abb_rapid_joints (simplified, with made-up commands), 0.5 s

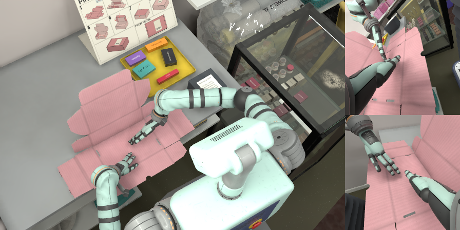R joints 59 29 -65 85 110 -78 44, 382 20 883, -66 7 -74, 54 73 -42, 27, tips 46 88 62, 22 121 81, 9 134 79. L joints 0 20 -9 127 73 -105 6, 335 174 860, -3 2 -100, -61 79 4, 25, tips 47 -87 63, 23 -119 82, 3 -129 86. Torso joints 300. Base. Camera -184 380 2340, 39 -30 -87, -50 -86 7
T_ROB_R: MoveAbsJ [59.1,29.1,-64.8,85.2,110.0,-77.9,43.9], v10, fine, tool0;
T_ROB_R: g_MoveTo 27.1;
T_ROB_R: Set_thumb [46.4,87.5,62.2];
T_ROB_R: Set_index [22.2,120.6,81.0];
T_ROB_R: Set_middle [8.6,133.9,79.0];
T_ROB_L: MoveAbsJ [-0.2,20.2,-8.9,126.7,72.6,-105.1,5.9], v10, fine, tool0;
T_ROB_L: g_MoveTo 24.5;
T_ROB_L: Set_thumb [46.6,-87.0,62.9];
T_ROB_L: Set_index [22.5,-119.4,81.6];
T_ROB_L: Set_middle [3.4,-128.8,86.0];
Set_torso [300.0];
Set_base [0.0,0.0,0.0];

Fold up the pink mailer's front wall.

T_ROB_R: MoveAbsJ [59.9,28.3,-65.9,83.2,112.1,-79.9,44.8], v20, fine, tool0;
T_ROB_R: g_MoveTo 11.6;
T_ROB_R: Set_thumb [47.0,87.7,62.7];
T_ROB_R: Set_middle [-10.6,108.9,99.3];
T_ROB_L: MoveAbsJ [0.0,20.2,-9.0,126.7,72.6,-105.2,6.1], v10, fine, tool0;
T_ROB_L: g_MoveTo 24.8;
T_ROB_L: Set_index [22.1,-119.8,81.2];
T_ROB_L: Set_middle [3.3,-128.8,85.5];
Set_base [-0.1,0.0,0.0];
